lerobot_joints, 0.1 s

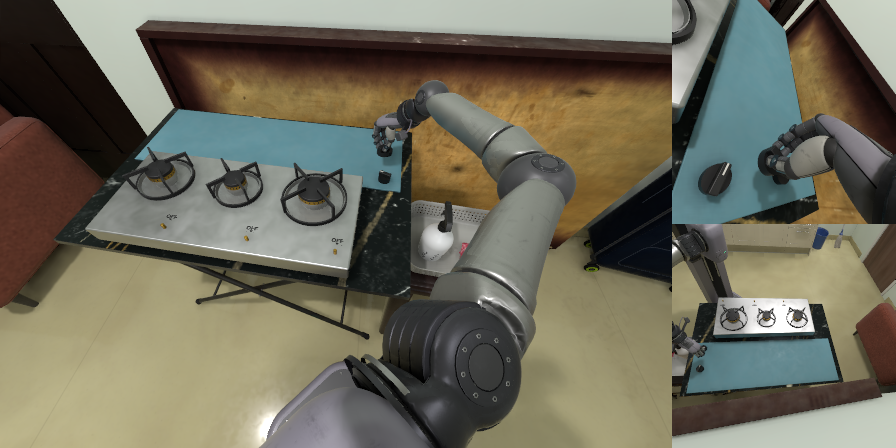R joints 116 84 56 67 -68 -50 -28, 487 -540 805, 0 0 -100, 100 4 0, 7, tips 14 30 105, 18 50 105, 3 49 105, -11 47 102. Torso joints 631. Base. Head -40 55. Camera 105 -49 1293, 44 -37 -82, -64 -77 0
{"j1.pos": 115.6, "j2.pos": 84.1, "j3.pos": 56.4, "j4.pos": 66.6, "j5.pos": -68.1, "j6.pos": -49.5, "j7.pos": -28.0, "grip.pos": 9, "thumb_x.pos": 13.5, "thumb_y.pos": 29.5, "thumb_z.pos": 104.6, "index_x.pos": 17.8, "index_y.pos": 50.1, "index_z.pos": 105.4, "middle_x.pos": 3.0, "middle_y.pos": 48.6, "middle_z.pos": 105.1, "ring_x.pos": -10.9, "ring_y.pos": 46.9, "ring_z.pos": 102.2, "t1.pos": 630.6, "forward.pos": 0.0, "left.pos": 0.0, "turn_left.pos": 0.0, "pan.pos": -40.0, "tilt.pos": 55.0}

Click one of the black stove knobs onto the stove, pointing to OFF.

{"j1.pos": 121.9, "j2.pos": 84.8, "j3.pos": 58.5, "j4.pos": 75.4, "j5.pos": -76.3, "j6.pos": -55.3, "j7.pos": -18.9, "grip.pos": 0, "thumb_x.pos": 13.3, "thumb_y.pos": 41.5, "thumb_z.pos": 101.0, "index_x.pos": 17.5, "index_y.pos": 42.5, "index_z.pos": 103.0, "middle_x.pos": 3.3, "middle_y.pos": 45.7, "middle_z.pos": 103.7, "ring_x.pos": -10.6, "ring_y.pos": 45.5, "ring_z.pos": 101.5, "t1.pos": 630.6, "forward.pos": 0.0, "left.pos": 0.0, "turn_left.pos": 0.0, "pan.pos": -39.9, "tilt.pos": 55.0}
